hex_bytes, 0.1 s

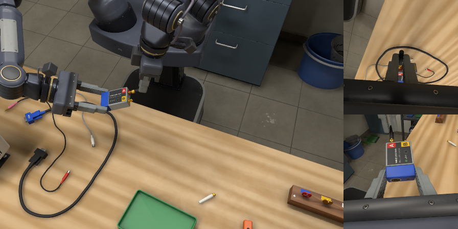R -181 660 501, 91 41 6, 6 0 -100, 49. L -71 624 524, -24 97 -9, 5 -8 -100, 7. Camera 1605, 1 82 57, 100 -1 0

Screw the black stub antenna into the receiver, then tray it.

800800800800800800A4D8077F47FB7707FF852FF0
